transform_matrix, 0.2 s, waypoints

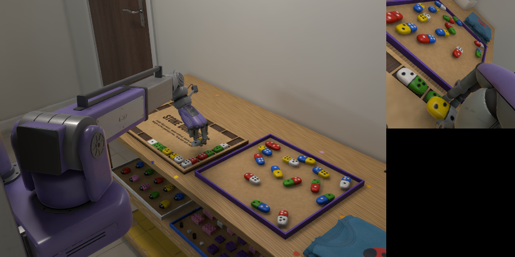R 631 253 70, 0 0 -100, 1 -100 0, 24, tips 15 25 122, 23 64 123, 6 64 123, -8 28 64, -17 31 57. Base. Camera -218 -799 883, 54 69 -49, 76 -64 -6
matrix: 1.000 0.008 0.004 0.631 0.008 -1.000 0.001 0.253 0.004 -0.001 -1.000 0.070; gripper: 0.024; thumb: 0.015 0.025 0.122; index: 0.023 0.064 0.123; middle: 0.006 0.064 0.123; ring: -0.008 0.028 0.064; little: -0.017 0.031 0.057
base: 0.000 0.000 0.000

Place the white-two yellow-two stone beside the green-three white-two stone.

matrix: 1.000 0.008 0.002 0.631 0.008 -1.000 0.001 0.252 0.002 -0.001 -1.000 0.070; gripper: 0.009; thumb: 0.016 0.038 0.119; index: 0.023 0.058 0.122; middle: 0.006 0.058 0.121
base: 0.049 -0.002 -0.020
